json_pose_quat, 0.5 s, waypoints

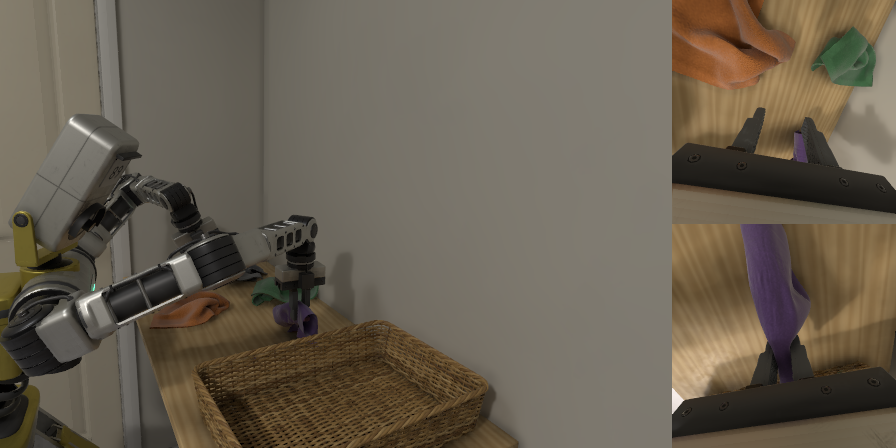R 547 -88 96, 0 0 -100, 100 6 0, 17. L 387 151 161, 42 2 -91, 90 6 42, 48. Base. Camera 180 -1028 532, 43 88 -21, 90 -43 4
{"right": {"position": [0.547, -0.088, 0.096], "rotation": [0.002, -0.686, -0.728, -0.001], "gripper": 0.017}, "left": {"position": [0.387, 0.151, 0.161], "rotation": [0.152, 0.668, 0.711, 0.156], "gripper": 0.048}, "base": [0.000, 0.000, 0.000]}

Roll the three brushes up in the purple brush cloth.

{"right": {"position": [0.575, -0.087, 0.067], "rotation": [-0.023, -0.685, -0.728, -0.027], "gripper": 0.013}}
